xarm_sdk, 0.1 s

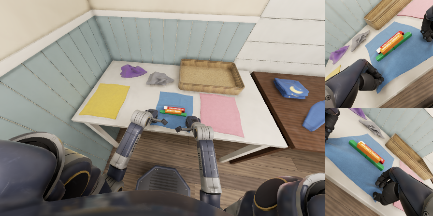R 425 -111 16, 5 2 -100, 100 8 5, 19, tips 15 29 124, 21 63 125, 4 63 125, -13 64 122, -28 65 109. L 426 106 31, -4 -3 -100, -100 9 4, 0, tips 13 -47 123, 21 -49 125, 4 -50 125, -13 -47 122, -28 -49 109. Base. Head 8 55. Camera 102 10 662, 57 8 -82, 14 -99 0
right.set_servo_cartesian([425.2, -110.6, 16.0, 177.1, -1.1, 94.8])
right.set_gripper_position(165)
right.move_thumb(14.6, 29.0, 124.5)
right.move_index(20.7, 62.6, 125.2)
right.move_middle(4.2, 62.8, 125.3)
right.move_ring(-12.7, 63.6, 122.1)
right.move_little(-27.7, 65.3, 108.9)
left.set_servo_cartesian([425.7, 105.6, 31.4, 177.7, -2.2, -95.0])
left.set_gripper_position(0)
left.move_thumb(12.6, -46.9, 123.3)
left.move_index(20.9, -48.8, 125.1)
left.move_middle(3.8, -49.6, 124.6)
left.move_ring(-12.7, -47.2, 121.9)
left.move_little(-28.0, -48.8, 108.8)
base.move(0.0, 0.0, 0.0)
head.move(7.9, 54.9)

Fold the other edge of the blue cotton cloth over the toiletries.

right.set_servo_cartesian([425.1, -110.7, 13.5, 176.8, -1.1, 94.9])
right.set_gripper_position(116)
right.move_thumb(15.6, 37.0, 122.5)
right.move_index(20.7, 58.6, 124.2)
right.move_middle(4.2, 61.8, 124.3)
right.move_ring(-12.7, 58.6, 121.1)
right.move_little(-27.7, 60.3, 108.9)
left.set_servo_cartesian([426.0, 105.6, 31.2, 177.6, -2.2, -95.0])
left.set_gripper_position(4)
left.move_thumb(18.6, -72.0, 110.2)
left.move_index(19.3, -32.4, 117.7)
left.move_middle(4.7, -42.6, 121.0)
left.move_ring(-12.7, -48.0, 121.9)
left.move_little(-27.9, -49.1, 108.7)
base.move(0.1, 0.0, 0.0)
head.move(8.0, 54.8)
